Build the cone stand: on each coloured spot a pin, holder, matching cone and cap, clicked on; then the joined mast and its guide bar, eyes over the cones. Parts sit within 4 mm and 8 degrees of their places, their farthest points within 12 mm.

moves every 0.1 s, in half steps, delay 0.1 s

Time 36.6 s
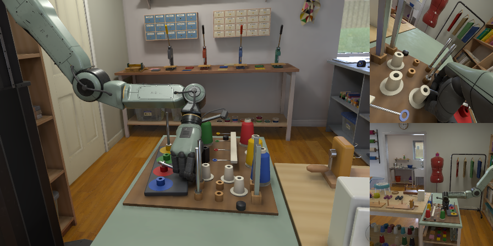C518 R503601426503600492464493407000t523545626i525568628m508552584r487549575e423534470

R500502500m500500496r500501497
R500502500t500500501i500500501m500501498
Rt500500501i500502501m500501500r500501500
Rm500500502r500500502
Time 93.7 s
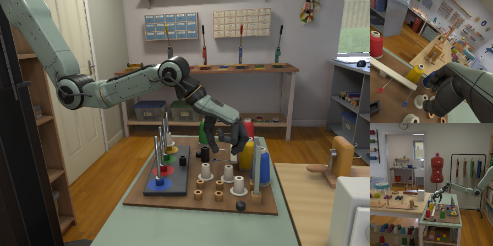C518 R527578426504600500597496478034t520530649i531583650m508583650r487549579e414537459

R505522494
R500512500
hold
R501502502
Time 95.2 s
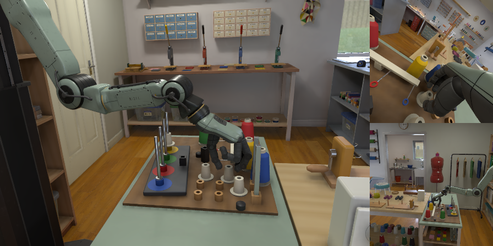C518 R528590425505600499597495477034t520530649i531583650m508583650r487549579e415537458

R500506500
hold
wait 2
Rt500503500i500497500m500497500
Rt500505500i500495500m500495500
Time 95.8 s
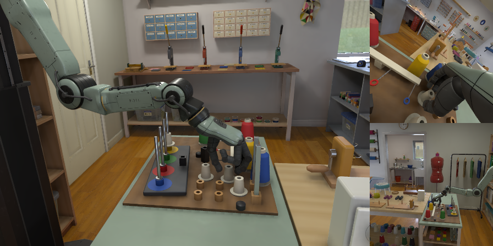C518 R528591425506600499597494477034t520530649i531583650m508583650r487549579e414537458

hold
Rt499504500i500495500m500495500
Rt499504500i500495500m500495500
Ri500495500m500495500
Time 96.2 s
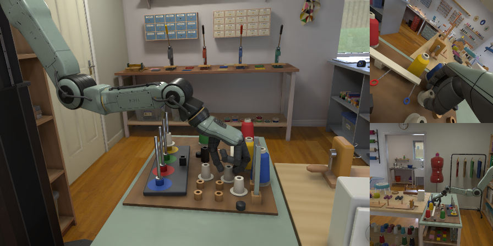C518 R528591425506600499597494477023t520535649i531577650m508577650r487549579e414537458

Rt500504500i500495500m500495500
Rt500499500i500495500m499500500
Rt501503499i499499499m500499499
Rt501508498i499498499m500497499r500500497
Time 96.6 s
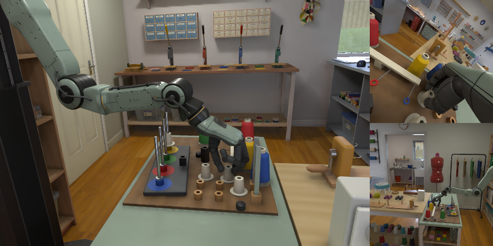C518 R528591425506600499597494477019t519535649i531572650m508574650r487549579e414537458

Rt501508498i499500499m500497499
Rt500505499r500500496
Ri500498499r500500497
Rr500500497
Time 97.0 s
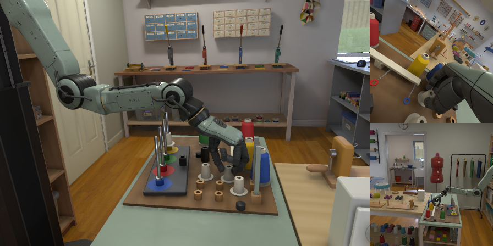C518 R528591425506600499597494477018t519537649i531574650m508574650r487549576e414537458

Rr500501497
R500490500t500505499
R498474501r500501498
R490456507500498500500
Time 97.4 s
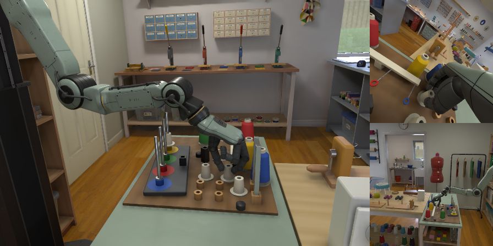C518 R528590425506600499597494477018t519537649i531574650m508574650r487550572e414537458

R474438518
R457430529499496503500t500506499i499497500
R444430538499494503500m500497499r500501499
R437432543501492502500r500501498
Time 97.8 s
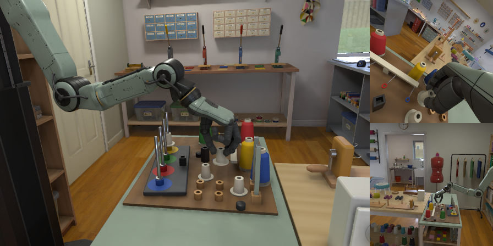C518 R521576429505600498598494479018t519537649i531574650m508574650r486550571e410539460

R436432544501492502500t500506498
R437432543501492502500
R436432544501492502500
R436432544501492502500
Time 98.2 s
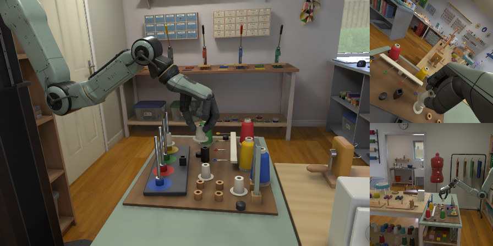C518 R507561438506600499599494485018t519537648i531573650m508574650r486551569e401543464

R436432544501494502500
R437432543502494503500
R436432544502492503500
R441436541501492502500
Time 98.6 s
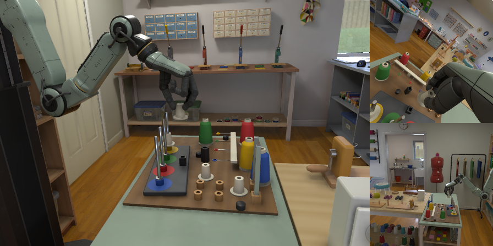C518 R493546448506600499599494489018t519537648i531573650m508574650r486551569e396545467

R447444536501494502500
R457462529501494504500
R472484519
R485498510501498502500
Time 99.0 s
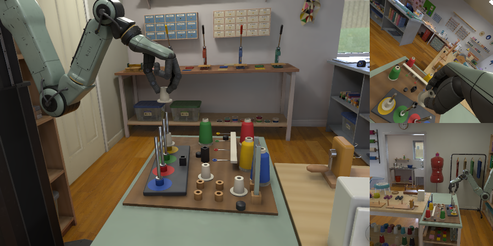C518 R482536454506600499600494494018t519537648i531573650m508574650r486551569e395545468

R493504505
R498506501
R500504500501500502500
hold
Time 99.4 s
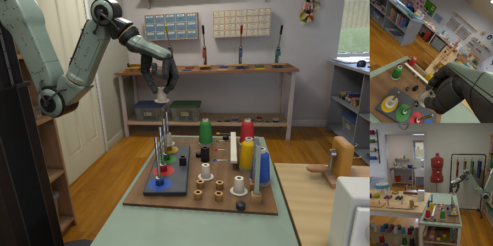C518 R481537455505600499600495494018t519537648i531573650m508574650r486551569e393546469

hold
hold
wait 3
R500514500
R501530502
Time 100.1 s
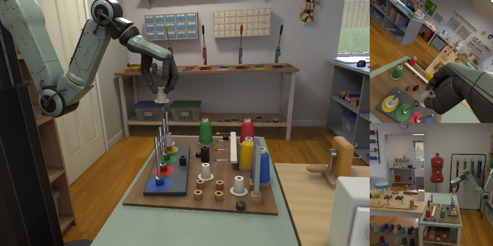C518 R481537455505600500600495494018t519537648i531573650m508574650r486551569e394546468

R501540502501500497500
R500544500
R498542501
R498538501
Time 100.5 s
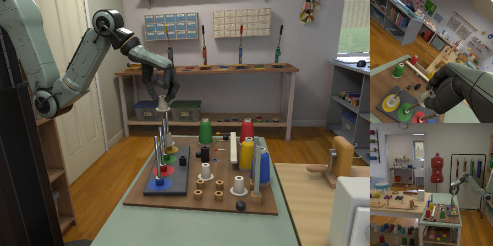C518 R481545456506600500600494494018t519537648i531573650m508574650r486551569e387547470

R500528500
R502516499
R500510500
R498512501
